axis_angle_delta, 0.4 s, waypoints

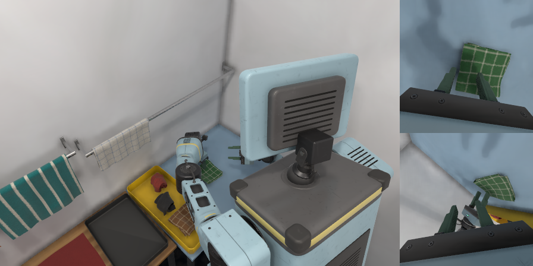R 506 -137 138, 76 40 -51, -65 38 -66, 40. L 590 -10 35, -7 -20 -98, -98 -19 11, 46. Base. Camera -122 456 1099, 60 -39 -70, -52 -85 2

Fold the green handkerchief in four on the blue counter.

right position: 0.0 0.0 0.0
left position: 0.2 -0.2 -2.3; rotation: -0.24 -0.20 0.95 1.6; gripper: 4.3
